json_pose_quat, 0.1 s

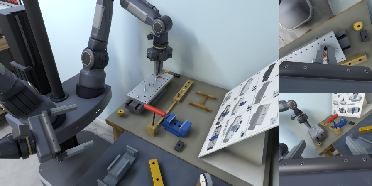R 395 -207 149, 34 93 -17, 83 -38 -40, 110. L 384 295 80, -1 0 -100, 56 83 0, 8. Base. Camera 729 -433 547, -42 68 -60, 84 54 2
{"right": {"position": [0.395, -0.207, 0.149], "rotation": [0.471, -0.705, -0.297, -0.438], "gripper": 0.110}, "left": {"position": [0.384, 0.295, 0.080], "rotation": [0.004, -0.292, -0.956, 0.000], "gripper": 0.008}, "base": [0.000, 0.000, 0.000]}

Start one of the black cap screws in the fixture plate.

{"right": {"position": [0.396, -0.207, 0.149], "rotation": [0.471, -0.705, -0.298, -0.439]}, "left": {"position": [0.385, 0.294, 0.075], "gripper": 0.000}}
